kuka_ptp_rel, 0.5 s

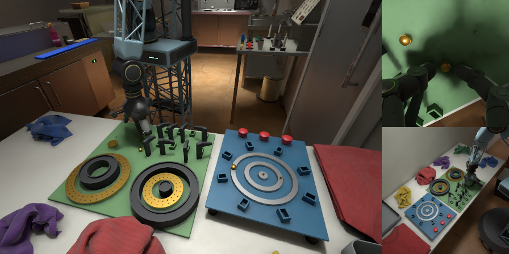R joints -52 43 -20 131 60 16 94, 448 259 40, 0 0 -100, -45 -89 0, 27, tips 0 -26 176, 30 124 157, 0 24 178, -30 124 158. Torso joints 574. Camera 889 744 533, -70 -39 -60, -47 88 -3

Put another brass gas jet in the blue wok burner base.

PTP_REL {A1 1.16, A2 0.66, A3 1.41, A4 -0.11, A5 1.05, A6 -1.07, A7 -1.12}
GRIP(0.0)
SET_thumb({thumb_x 0.0, thumb_y 6.3, thumb_z -0.1})
SET_middle({middle_x 0.0, middle_y -7.4, middle_z -0.1})
